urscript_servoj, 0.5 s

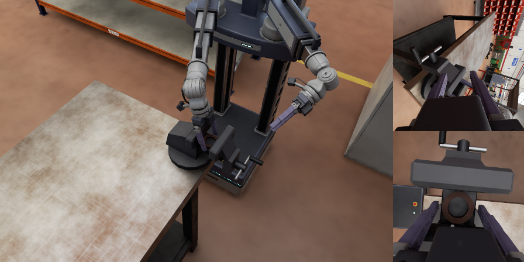R joints -25 109 153 15 -83 -66, 649 182 140, 0 28 -96, 100 0 0, 76. L joints 43 7 31 59 -72 24, 556 380 251, 78 -38 -49, 53 0 85, 44. Torso joints 779. Camera 1289 520 1088, -53 -33 -78, -53 85 0
servoj([-0.4428, 0.109, 0.153, 0.2625, -1.4512, -1.1482]) # right
rq_move(13) # right
servoj([0.7537, 0.007, 0.031, 1.0259, -1.2547, 0.4159]) # left
rq_move(115) # left
set_torso([0.779])

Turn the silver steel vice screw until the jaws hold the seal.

servoj([-0.4211, 0.107, 0.151, 0.3393, -1.4301, -1.1779]) # right
